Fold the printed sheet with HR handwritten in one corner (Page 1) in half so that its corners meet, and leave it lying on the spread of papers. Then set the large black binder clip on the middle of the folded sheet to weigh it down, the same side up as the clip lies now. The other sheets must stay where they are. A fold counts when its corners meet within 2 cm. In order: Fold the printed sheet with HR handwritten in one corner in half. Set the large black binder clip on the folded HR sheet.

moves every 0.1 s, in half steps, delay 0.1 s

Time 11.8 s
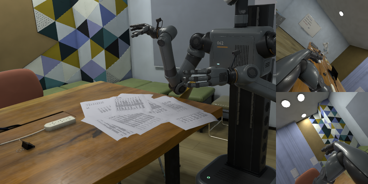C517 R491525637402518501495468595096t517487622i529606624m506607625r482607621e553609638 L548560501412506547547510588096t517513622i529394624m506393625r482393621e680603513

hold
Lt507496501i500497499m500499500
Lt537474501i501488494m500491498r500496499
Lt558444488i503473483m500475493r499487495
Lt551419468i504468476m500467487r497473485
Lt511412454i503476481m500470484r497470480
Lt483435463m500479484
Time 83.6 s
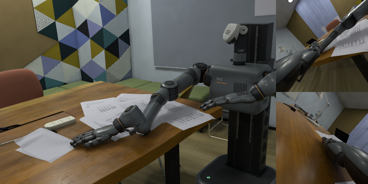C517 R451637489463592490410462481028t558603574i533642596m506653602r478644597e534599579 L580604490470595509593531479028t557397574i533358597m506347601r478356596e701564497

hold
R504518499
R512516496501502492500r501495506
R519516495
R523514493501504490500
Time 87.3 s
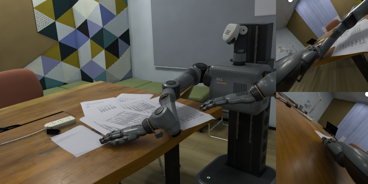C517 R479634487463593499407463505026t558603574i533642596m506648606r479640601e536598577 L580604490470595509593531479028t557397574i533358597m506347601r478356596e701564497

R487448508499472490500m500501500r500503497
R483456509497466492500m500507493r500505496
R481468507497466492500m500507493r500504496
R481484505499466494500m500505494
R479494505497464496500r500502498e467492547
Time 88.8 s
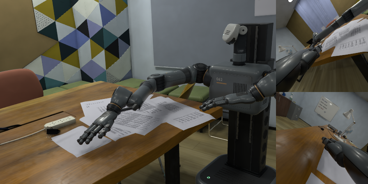C517 R459626488490596475438474426028t558603574i533642596m506653602r478642600e518593600 L580604490470595509593531479028t557397574i533358597m506347601r478356596e701564497

R490502499
hold
hold
hold
R499518490503504504500
R497536482505506505500
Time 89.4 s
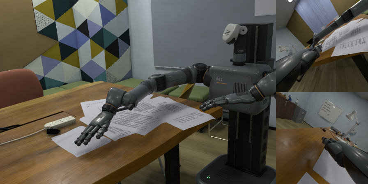C517 R457626487492596474442474423028t558603574i533642596m506653602r478642600e520592598 L580604490470595509593531479028t557397574i533358597m506347601r478356596e701564497

R500538486503504504500
R499530496500502502500e502506498
R498522502
R500518502
R502516502500502500500r500502497
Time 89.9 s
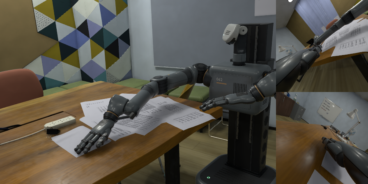C517 R457634485488596475441473424028t558603574i533642596m506653602r478643599e522595594 L580604490470595509593531479028t557397574i533358597m506347601r478356596e701564497

R507512503502504498500r500502497
R511508506502506498500r500502497
R514506510502506498500r500502497
R518506512504508497500r500501497
R522506511503510495500r500501496
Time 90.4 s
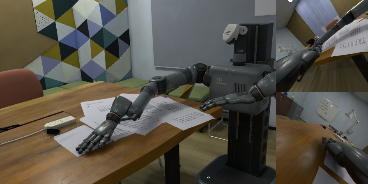C517 R459635486486596475438472426029t558603574i533642596m506654600r478645596e520596598 L580604490470595509593531479028t557397574i533358597m506347601r478356596e701564497

R524506513501512496500m500498503
R522506513502512498500m500497504r500501496
R520504511502508498500m500496505r500499501
R516504510502506498500m500495506r500498504
R509504505
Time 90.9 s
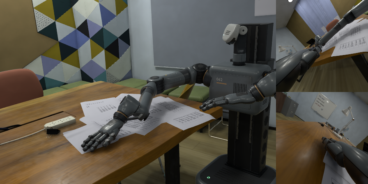C517 R464635489485596477432473432030t558603574i533642596m506656598r478647592e517597604 L580604490470595509593531479028t557397574i533358597m506347601r478356596e701564497

Rm500494506r500498504
Rm500494506
Rm500494506
R500506502m500494506r500497503
hold
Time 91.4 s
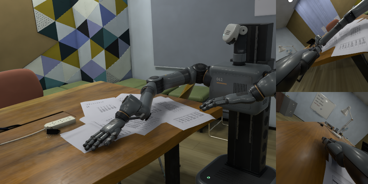C517 R465635490484596477431472434029t558603574i533642596m506654600r478646596e517597605 L580604490470595509593531479028t557397574i533358597m506347601r478356596e701564497

Rm500495506r500497503
Rm500495506
hold
Rm500495506
Rr500498503
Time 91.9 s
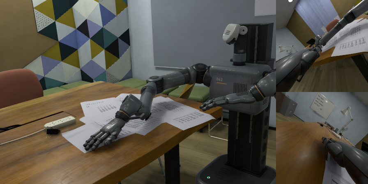C517 R465635490484596477431472433028t558603574i533642596m506653601r478644597e517597605 L580604490470595509593531479028t557397574i533358597m506347601r478356596e701564497

hold
hold
hold
R507510505501504496500
R516510510503510495500
R525510519503516495500m500495505
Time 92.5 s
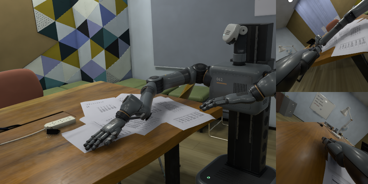C517 R466635490483596476430471434028t558603574i533642596m506653602r478644597e517597606 L580604490470595509593531479028t557397574i533358597m506347601r478356596e701564497

R534510525503520495500
R535510531503522495500m500495505
R533510534503522495500
R530510536503524495500
R528510536503524495500r500497502e496498517
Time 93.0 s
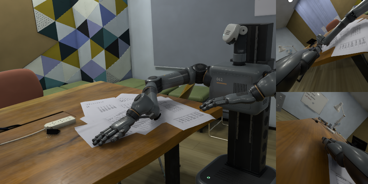C517 R474635497479596480420471448028t558603574i533642596m506653601r478645597e515599611 L580604490470595509593531479028t557397574i533358597m506347601r478356596e701564497

R521510533503520495500e496494517
R514510528503516495500
R507510517
R501510508501504494500
Rr500498503
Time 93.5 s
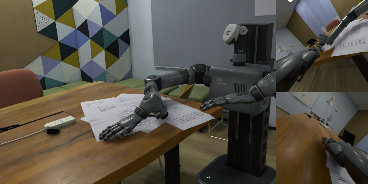C517 R479635504476596483413471460028t558603574i533642596m506653601r478644597e514598615 L580604490470595509593531479028t557397574i533358597m506347601r478356596e701564497

R498510502
hold
hold
hold
R499510504
R502508512505504491500
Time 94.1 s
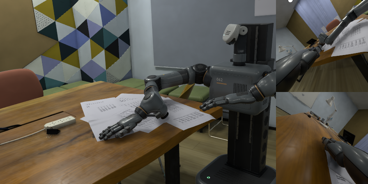C517 R479634504476596483413471461028t558603574i533642596m506653601r478644597e514598615 L580604490470595509593531479028t557397574i533358597m506347601r478356596e701564497

R505504521506506489500
R511498531508510485500
R512494541510512482500
R511492547511510480500
R511492547513508480500m500495506
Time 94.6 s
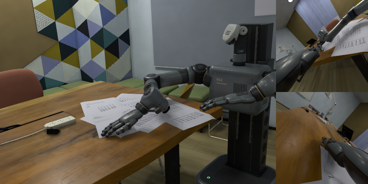C517 R482632512483598490408480465028t558603574i533642596m506653601r478644598e513597618 L580604490470595509593531479028t557397574i533358597m506347601r478356596e701564497

R506494540512506484500
R504496530508504487500
R501500518506504489500m500494506
R501500508r500501499
R500486502r500502498
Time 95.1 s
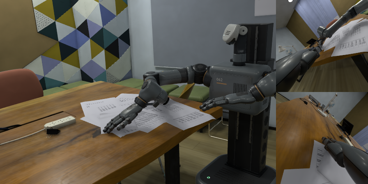C517 R483630520491600497406491468029t558603574i533642596m506653601r478642599e513594622 L580604490470595509593531479028t557397574i533358597m506347601r478356596e701564497

R500472502
R500476502
Rm500503497
R500498500m500505495
hold
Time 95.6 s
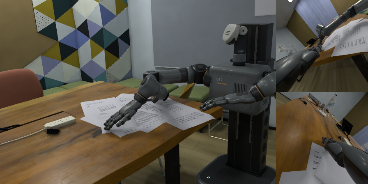C517 R483626520493600498405492468026t558603574i533642596m506648606r478644597e513592621 L580604490470595509593531479028t557397574i533358597m506347601r478356596e701565497

hold
hold
R500498500
R502498500
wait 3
R481488507501496504500
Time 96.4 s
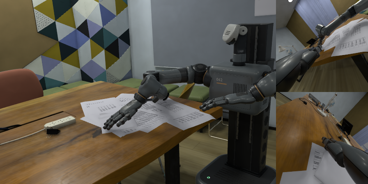C517 R483625520493600498405493468028t558603574i533642596m506653602r478644597e513592621 L580604490470595509593531479028t557397574i533358597m506347601r478356596e701565497

R460476514499494508500e497484519
R436466521500492512500e496482525
R421464526500490516500e498484527
R407474528498490516500e498492529
R403488526498490516500e499496522
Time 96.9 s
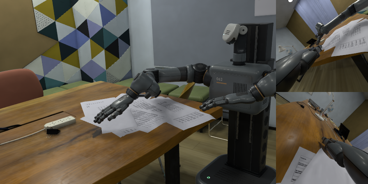C517 R470619524484599498409485463028t558603574i533642596m506653602r478644597e512589626 L580604490470595509593531479028t557397574i533358597m506347601r478356596e701564497

R401498525500490514500
R398500523500492512500
R398506519497494510500
R398510519498494512500
R399516517500494512500
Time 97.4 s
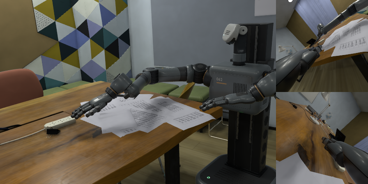C517 R442618530473596496414474455028t558603574i533642596m506653602r478644597e512589627 L580604490470595509593531479028t557397574i533358597m506347601r478356596e701564497

R403522514499494510500
R419522510497494510500
R436520507497496508500
R454516505499498506500
R470514500499498506500
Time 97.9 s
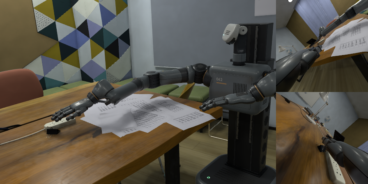C517 R418623533466594494420467450028t558603574i533642596m506653602r478644597e513593617 L580604490470595509593531479028t557397574i533358597m506347601r478356596e701564497

R486508498 L500500500
hold
R500500500500500500500
hold
hold
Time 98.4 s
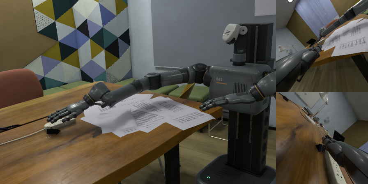C517 R413624533464593493421465449028t558603574i533642596m506653602r478644597e514594613 L580604490470595509593531479028t557397574i533358597m506347601r478356596e701564497

R497506490
R495512482
R495512481
R496508484
R502506488500498500500
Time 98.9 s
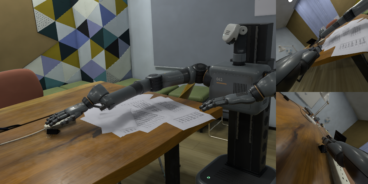C517 R412626530464593493421465449028t558603574i533642596m506653602r478644597e516594607 L580604490470595509593531479028t557397574i533358597m506347601r478356596e701564497

R506502487500496500500
R508500487500492500500
R514498486500488500500
R519498489500482500500
R523500495500476500500e486494544
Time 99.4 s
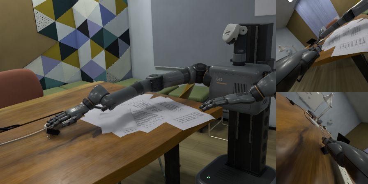C517 R414627526464593491424466445028t558603574i533642596m506653602r478644597e516594606 L580604490470595509593531479028t557397574i533358597m506347601r478356596e701564497

R526500498500474500500
R530498500500474500500i500499501
R535498501500474500500i500500501
R533500503500474500500
R525498504498478500500i500499501
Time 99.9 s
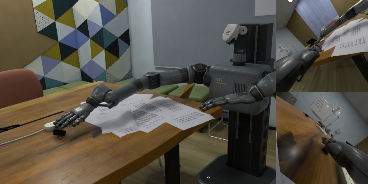C517 R423627526467593482441465427028t558603574i533643596m506653602r478644597e513594618 L580604490470595509593531479028t557397574i533358597m506347601r478356596e701564497

R519500503498486500500i500499500
R510498503500492500500i500500499
Ri500501499
R500500500500500498500
hold
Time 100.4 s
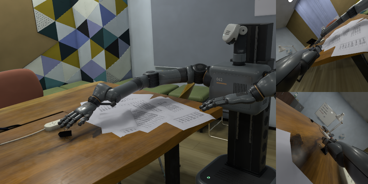C517 R427627526469593479449465422028t558603574i533643596m506653602r478644597e512593624 L580604490470595509593531479028t557397574i533358597m506347601r478356596e701564497

hold
R499486506497500496500
R498472512495502493500
R498460514487510494500
R500456512481520495500
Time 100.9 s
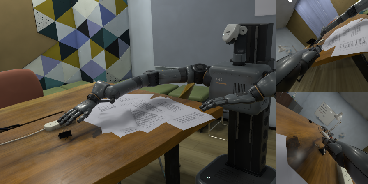C517 R426623528472593476446464424028t558603574i533643596m506653602r478644597e512592625 L580604490470595509593531479028t557397574i533358597m506347601r478356596e701564497

R501462508479526495500
R500468502477526497500
R500472500478526499500
R502476500478528499500
R503478495476528500500
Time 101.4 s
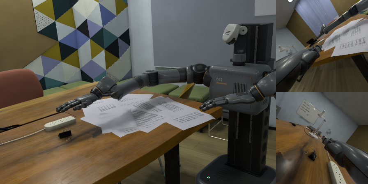C517 R426613529467588465429453448028t558603574i533643596m506653602r478644597e512593631 L580604490470595509593531479028t557397574i533358597m506347601r478356596e701564497

R503480492476526500500
R501484492478526499500e501516492
R501486490478526499500e502518486
R502486486478528501500
R502490484478528499500
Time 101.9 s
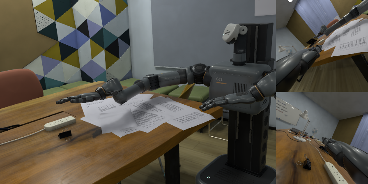C517 R427607526458579455419445480028t558603574i533643596m506653602r478644597e513599630 L580604490470595509593531479028t557397574i533358597m506347601r478356596e701564497

R501490478478528499500
R500492474478528499500
R502494469478526499500
R501496465478526499500
R500498460478528499500
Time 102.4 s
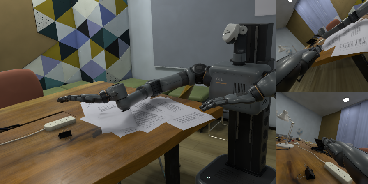C517 R427605519446569452417445513028t558603574i533643596m506653602r478644597e515605619 L580604490470595509593531479028t557397574i533358597m506347601r478356596e701564497

R502500455478528501500
R502502459482524501500
R501500467486518500500
R501498482
R501500494
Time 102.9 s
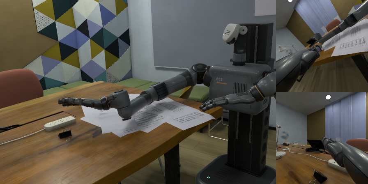C517 R427604508436561453423450540028t558603574i533643596m506653602r478644597e521605599 L580604490470595509593531479028t557397574i533358597m506347601r478356596e701564497

hold
hold
hold
Rt510493504i499496506m500498502r500498501
Rt522469519i498487513m500490509r502480514
Rt514439538i497472523m500477517r507430519
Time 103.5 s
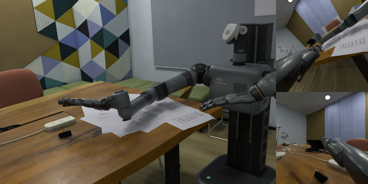C517 R427604508436561453423450540030t563600576i533641599m506651603r478642599e521604597 L580604490470595509593531479028t557397574i533358597m506347601r478356596e701564497

Rt482416545i497471520m500465518r508404487
Rt444414531m500467513r506423453
Rt445441512i499490505m500479506
Rt468472500m500490502
Rt488488497r500500494
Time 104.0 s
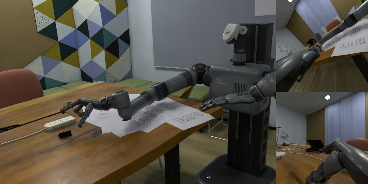C517 R427604508436561453423450540096t526495624i529607623m506610624r487540570e521604598 L580604490470595509593531479028t557397574i533358597m506347601r478356596e701564497

Rt494495498
hold
hold
hold
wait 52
Re497492505
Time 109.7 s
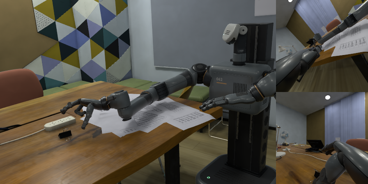C517 R427604508436561453423450540096t517487622i529606623m506607625r487540567e521604598 L580604490470595509593531479028t557397574i533358597m506347601r478356596e701564497

R500498500e491482509
R500496502498502500500e490476512
Re490472512
R500498500e492468513
Re491466507
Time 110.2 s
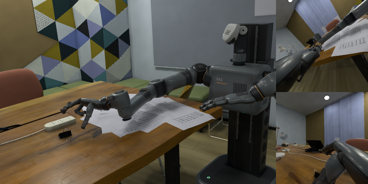C517 R427604508436560453424450541096t517487622i529606623m506607625r487540567e519600600 L580604490470595509593531479028t557397574i533358597m506347601r478356596e701564497

R500498500e493468505
Re497476507
hold
hold
R500500500
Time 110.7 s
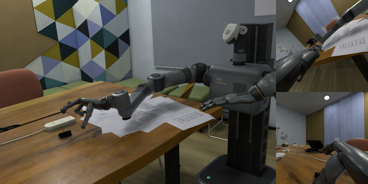C517 R427604508436561453423450540096t517487622i529606623m506607625r487540567e518593601 L580604490470595509593531479028t557397574i533358597m506347601r478356596e701564497

hold
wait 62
R496504501t499510502i499492502m500497500
R492510499t499515502i499487502m500491500
R489516496t500517501i499485501m500488500
R487518496t500512500i499489500m500488500
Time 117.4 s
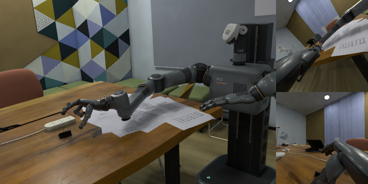C517 R425605508436561453423450540084t517498624i528596625m506601625r487540567e518593601 L580604490470595509593531479028t557397574i533358597m506347601r478356596e701564497

R485520496500500502500t500511500i499491499m500488500
R484520498t500513500i499490500m500488500
R485522496t500516500i499489500m500488500
R485520496502502500500i499488500m500488500
R487518496t500502500i499489500m500488500
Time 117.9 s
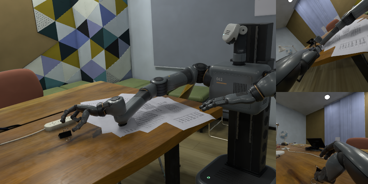C517 R422611507435561454424449540049t517517624i527581625m506584625r487540567e522597595 L580604490470595509593531479028t557397574i533358597m506347601r478356596e701564497

R490514497500500502500t500501500i499494500m500493500
R492512499t500502500i500497500m500495500
R494508501m500497500
R498504498t500503499i500497499r500500499
Rt500501500i500499500
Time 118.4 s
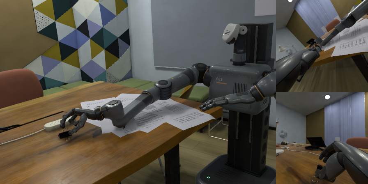C517 R419615506435561454424449540032t517523624i526570625m506571625r487540567e527600588 L580604490470595509593531479028t557397574i533358597m506347601r478356596e701564497

Rm500499500
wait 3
Rt500505500i499494500m500495500r500500501
hold
Rt500505500i499494500m500495500
Rt500504500i499494500m500495500
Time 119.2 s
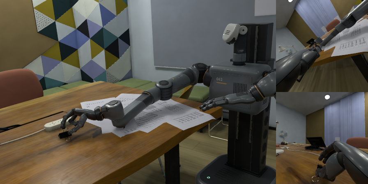C517 R419615506435561454424449540025t517526624i525567625m506568625r487540567e527600586 L580604490470595509593531479028t557397574i533358597m506347601r478356596e701564497

Rt500504500i499494500m500495500
Rt500504500i499493500m500495500
Rt500505500i499493500m500495500
Rt500505500i499493500m500495500
Rt500505500m500495500
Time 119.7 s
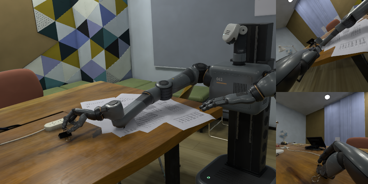C517 R419615506435561454424449540008t517533624i524556625m506559625r487540567e527600587 L580604490470595509593531479028t557397574i533358597m506347601r478356596e701564497

Rt500505500i500497499m500495500
Rt500501500i500497499m500499500
Rt500505498i500496498m500498498r500500499
Rt501509497i500495498m500496497r500500497
Rt501510496i500494498m500495497
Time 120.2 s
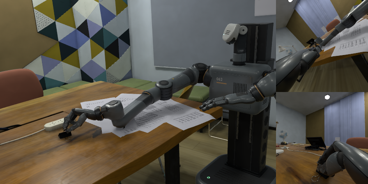C517 R419615506435561454424449540000t517537624i524550625m506556625r487540567e527600587 L580604490470595509593531479028t557397574i533358597m506347601r478356596e701564497

Rr500500497
R500498500t501509497r500500497
R500494500r500500497
R500490500r500500497
R502486502m500497499r500500497
